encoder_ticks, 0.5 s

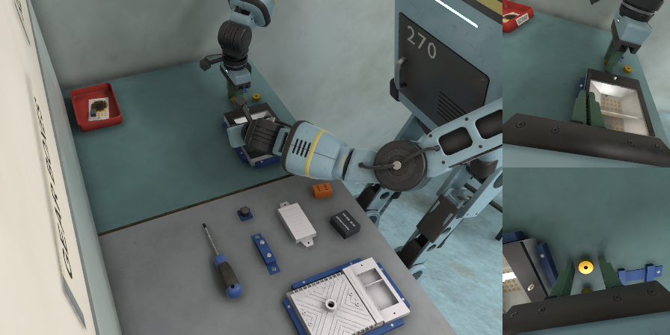R joints 68 73 -87 104 70 -60 -145, 365 -432 15, 0 0 -100, 1 -100 0, 44. L joints 62 -13 -73 50 -95 37 -57, 427 -274 51, -2 -83 -56, -100 2 0, 3. Torso joints 479. Base. Camera 801 574 873, -31 -62 -72, -91 42 2
2825,2880,1058,3226,2839,1362,399,44,2750,1900,1216,2615,964,2470,1405,3,479,0,0,2048

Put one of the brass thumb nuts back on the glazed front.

2825,2880,1058,3226,2839,1362,399,0,2750,1900,1216,2614,964,2470,1405,30,479,0,0,2048
